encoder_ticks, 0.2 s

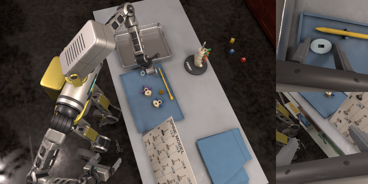R joints -23 54 46 127 -62 93 -75, 283 -286 262, 18 78 -60, 95 3 32, 110. L joints 70 81 -113 126 -153 61 103, 344 381 24, 39 25 -88, 54 -84 0, 48. Torso joints 422. Base. Camera 472 -455 1477, -12 41 -91, 95 30 1
1783,2664,2573,3489,1347,3109,1196,110,2850,2974,759,3480,309,2743,3216,48,422,0,0,2048

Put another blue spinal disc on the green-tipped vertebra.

1783,2664,2573,3489,1347,3109,1196,110,2850,2974,759,3481,309,2742,3216,34,422,0,0,2048
